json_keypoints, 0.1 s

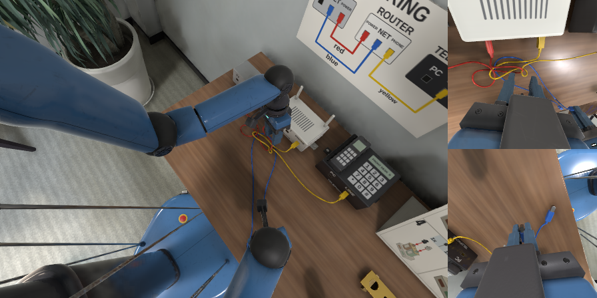R 301 -147 64, 18 -6 -98, -93 31 -19, 12. L 514 88 88, -3 -25 -97, -21 -95 25, 33. Base. Camera 199 -70 754, 22 30 -93, 81 -59 0
{"right": {"points": [279.7, -139.4, 182.2, 316.4, -151.7, 67.5, 286.6, -142.0, 61.4]}, "left": {"points": [517.7, 117.5, 204.1, 508.2, 63.0, 94.4, 519.2, 112.8, 81.3]}, "base": [0.0, 0.0, 0.000]}

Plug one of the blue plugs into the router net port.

{"right": {"points": [287.5, -129.0, 181.1, 333.6, -132.7, 69.9, 314.6, -131.3, 63.8]}, "left": {"points": [494.5, 98.8, 201.6, 469.5, 30.4, 102.6, 486.9, 75.2, 81.2]}, "base": [0.2, 0.0, 0.000]}
